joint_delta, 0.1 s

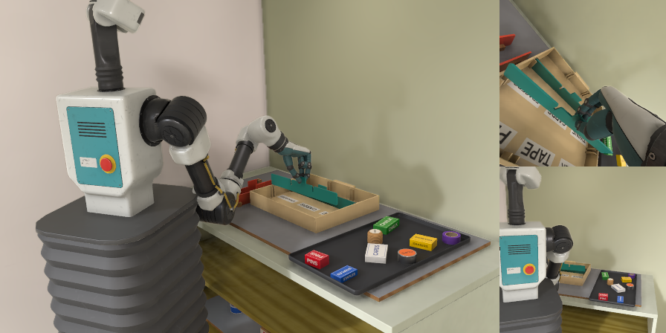R joints 26 -3 99 -34 -90 14, 517 -312 124, -6 -28 -96, 87 -48 8, 0, tips 15 37 124, 24 52 125, 6 52 125, -10 43 56, -22 42 50. Torso joints 428. Base. Camera -1100 -863 689, 87 40 -29, 40 -92 -6

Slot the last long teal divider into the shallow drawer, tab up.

R495498492493511503500t502511496i498494498m499494497r500500500l500500500 B500500500
